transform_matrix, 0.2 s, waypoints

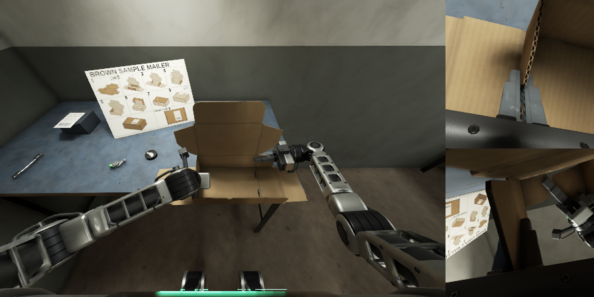R 472 -134 60, -1 99 -17, -100 -1 2, 4. L 397 95 30, 54 1 -84, 1 -100 0, 2. Base. Head 0 49. Camera 117 0 519, 66 0 -75, 0 -100 0
right matrix: -0.015 -1.000 -0.015 0.472 -0.171 -0.012 0.985 -0.134 -0.985 0.017 -0.171 0.060; gripper: 0.004
left matrix: 0.843 0.009 0.539 0.397 0.008 -1.000 0.005 0.095 0.539 0.000 -0.843 0.030; gripper: 0.002
base: 0.000 0.000 0.000
head: -0.001 0.849

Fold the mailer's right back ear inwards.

right matrix: -0.016 -1.000 -0.012 0.472 -0.171 -0.009 0.985 -0.171 -0.985 0.018 -0.170 0.064; gripper: 0.025
left matrix: 0.838 0.008 0.546 0.396 0.006 -1.000 0.005 0.095 0.546 -0.001 -0.838 0.024; gripper: 0.000
head: 0.001 0.849
